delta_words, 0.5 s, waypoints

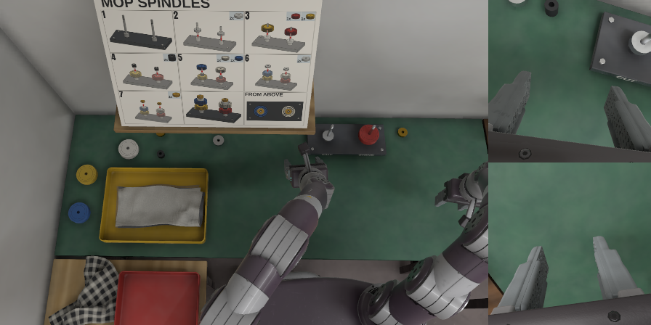R 544 1156 281, 0 100 -1, -98 0 19, 49. L 160 1201 407, -5 80 60, 100 0 8, 78. Base. Camera 1287, 0 95 32, 100 1 0

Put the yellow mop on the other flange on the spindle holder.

R tipaway 0 L left 207 up 2 near 10 ccw 18 tipleft 1 B500500500
